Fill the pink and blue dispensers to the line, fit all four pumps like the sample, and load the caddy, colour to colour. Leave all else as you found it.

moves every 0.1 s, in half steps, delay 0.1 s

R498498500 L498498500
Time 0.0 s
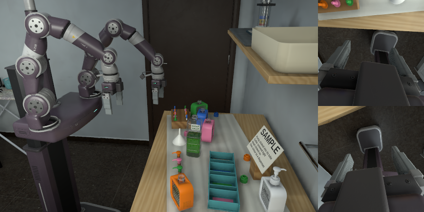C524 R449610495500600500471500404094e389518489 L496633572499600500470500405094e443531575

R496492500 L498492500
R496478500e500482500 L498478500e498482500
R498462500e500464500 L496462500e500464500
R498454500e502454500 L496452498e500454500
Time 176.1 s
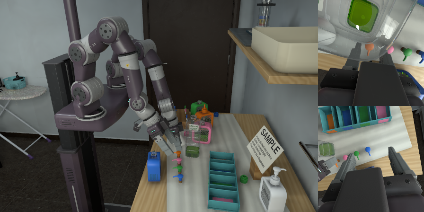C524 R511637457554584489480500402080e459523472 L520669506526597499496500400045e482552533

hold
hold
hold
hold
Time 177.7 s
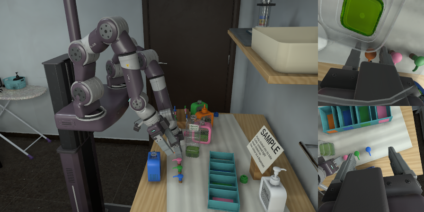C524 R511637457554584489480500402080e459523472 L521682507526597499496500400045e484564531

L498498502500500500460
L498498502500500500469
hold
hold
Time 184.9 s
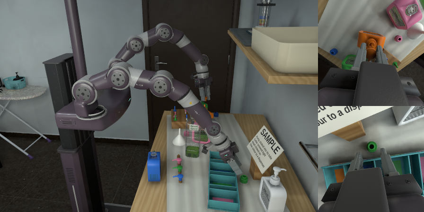C524 R583670462553584488479500402044e500575476 L566640581511597477410500457024e505540589

hold
hold
hold
hold
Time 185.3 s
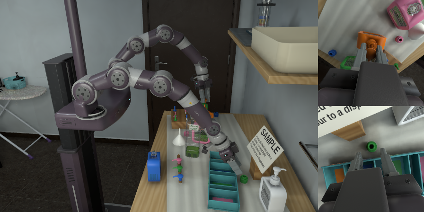C524 R583670462553584489479500402044e500575476 L566642581511597477410500457024e505541589

R496498500
L496496498
hold
hold
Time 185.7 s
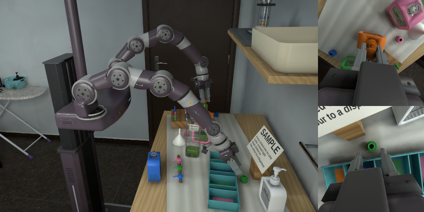C524 R582670462553584488479500402044e500575476 L566642581511597477410500457024e505541589

L498498500
hold
hold
hold
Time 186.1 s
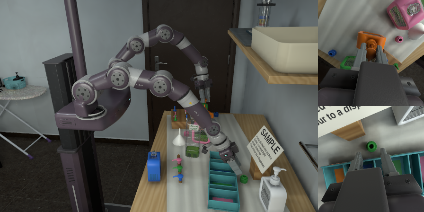C524 R582670462553584488479500402044e500575476 L566642581511597477410500457024e505541589

L494504496500502500500
L492508492500504500500
L494510494
L498508496
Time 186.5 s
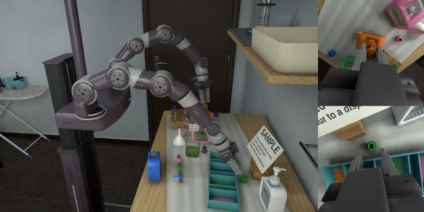C524 R582670462553584488479500402044e500575476 L565643581511597476409500458024e506541588

L498510498
L498512500
hold
hold
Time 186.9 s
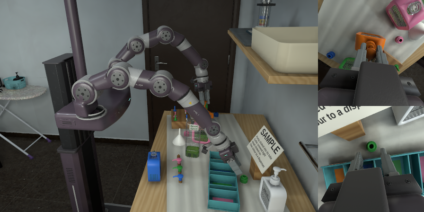C524 R582670462553584489479500402044e500575476 L565645580511597476409500459024e506543588

R498498500 L498504500
hold
hold
L498512500
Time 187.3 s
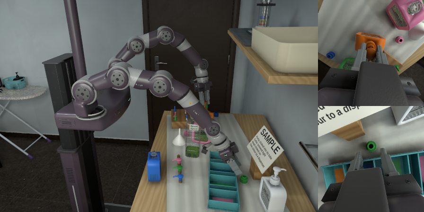C524 R582670462553584489479500402044e500575476 L565645580511597476409500459024e507543588

L498520500
L496524500
L496528500
L498526500
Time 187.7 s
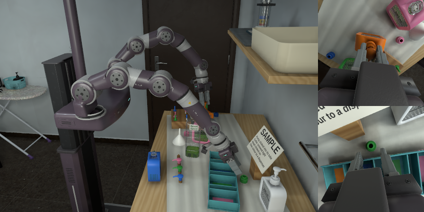C524 R582670462553584489479500402044e500575476 L565646580511596476409501459024e507544588

hold
hold
hold
hold
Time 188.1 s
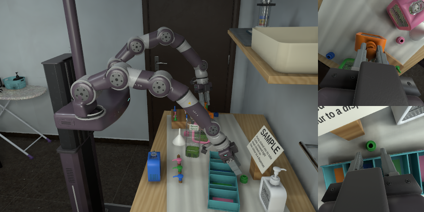C524 R582670462553584489479500402044e500575476 L565646580511596476409501459024e507545589

hold
hold
hold
hold
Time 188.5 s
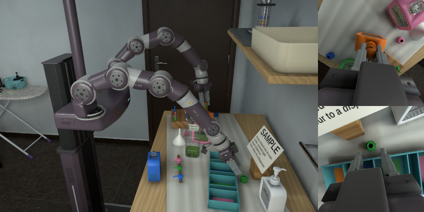C524 R582670462553584489479500402044e500575476 L565646580511596476409501459024e507545589

hold
hold
hold
hold
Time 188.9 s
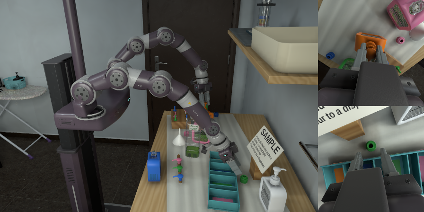C524 R582670462553584489479500402044e500575476 L565646580511596476409501459024e507545589

hold
hold
hold
hold
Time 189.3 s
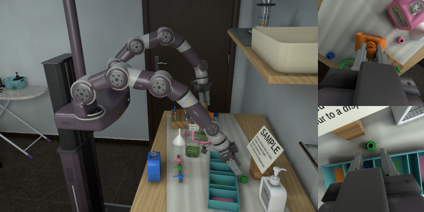C524 R582670462553584489479500402044e500575476 L565646580511596476409501459024e507545589

hold
hold
hold
hold
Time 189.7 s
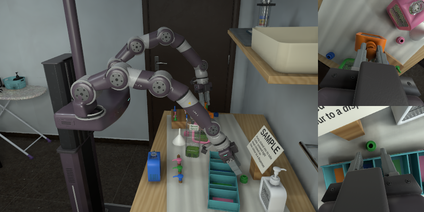C524 R582670462553584489479500402044e500575476 L565646580511596476409501459024e507545589

hold
hold
hold
hold
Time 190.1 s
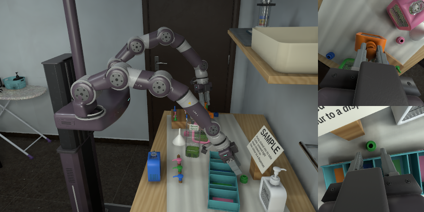C524 R582670462553584489479500402044e500575476 L565646580511596476409501459024e507545589

hold
hold
hold
hold
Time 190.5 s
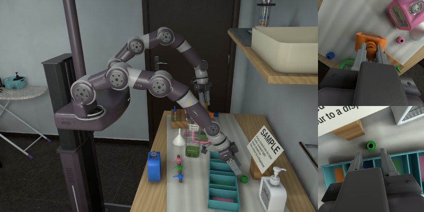C524 R582670462553584489479500402044e500575476 L565646580511596476409501459024e507545589

hold
hold
hold
hold
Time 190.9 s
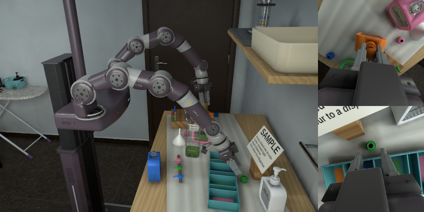C524 R582670462553584489479500402044e500575476 L565646580511596476409501459024e507545589

hold
hold
hold
hold
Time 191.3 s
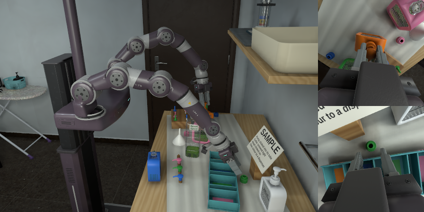C524 R582670462553584489479500402044e500575476 L565646580511596476409501459024e507545589

hold
hold
hold
L496510500
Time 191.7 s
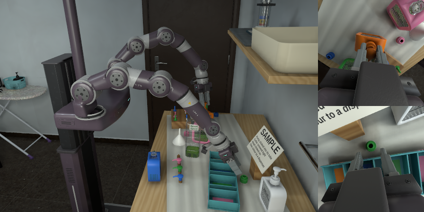C524 R582670462553584489479500402044e500575476 L565646580511596476409501459024e507545589

L496500500500500502521
L496498500
hold
hold
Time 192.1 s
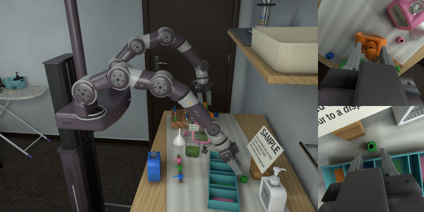C524 R583671462553584488479500402044e500575476 L566647580510597476409500459045e507544588

L494492500
L496468500
L498442500
L498428500502490502500
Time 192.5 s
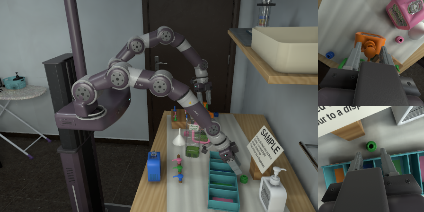C524 R582670462553584488479500402044e500575476 L565644580511597476409500459045e506542588

L496424504502478506535
L494432518502464512500
L495446534502450514500
L493476556502436518500
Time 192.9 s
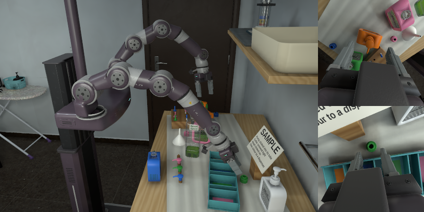C524 R582670462553584489479500402044e500575476 L565629582510597479416497445080e501534588

L490502572504426518500
L490530580506416520500
L490546578508410518500
L490558572510410516500
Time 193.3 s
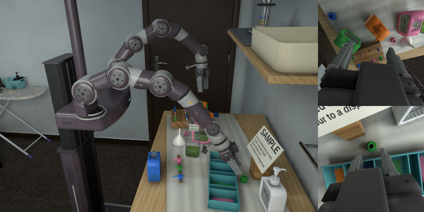C524 R582670462553584489479500402044e500575476 L564628595506599486455490411080e501535593

L491560562510416512500
L491562556510424510500
L493560550510434506500
L493554544508446504500
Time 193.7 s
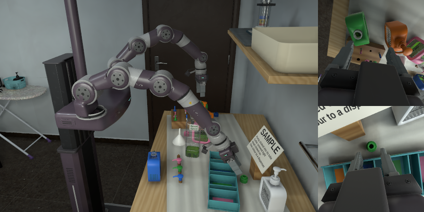C524 R582670462553584489479500402044e500575476 L563641609502600495516495401080e506543598

L493542536506458502500
L496524520504476500500
L496508506
L496500498502500500500
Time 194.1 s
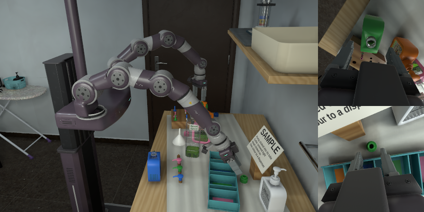C524 R582670462553584488479500402044e500575476 L562650617500600499545499411080e508550601

hold
L498498498
hold
hold
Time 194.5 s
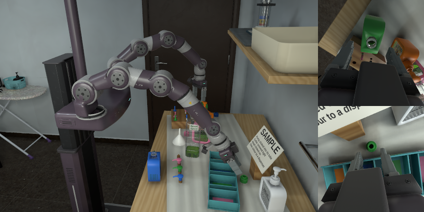C524 R582670462553584488479500402044e500575476 L562650617500600500545500411080e508550601

hold
L498530498
L500562498
L500572500
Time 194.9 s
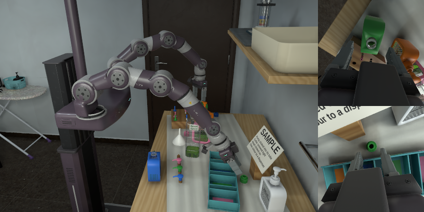C524 R582670462553584488479500402044e500575476 L562652617500600500545500411080e509551601

L498562500
L498546500
L498532498
L496520498
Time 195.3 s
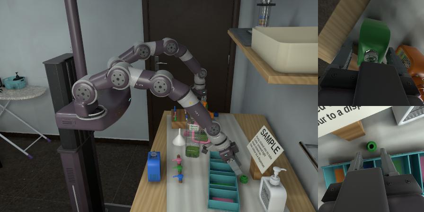C524 R582670462553584488479500402044e500575476 L562666617500600500545500411080e512561602

L496510498
hold
hold
L498498500500500500460
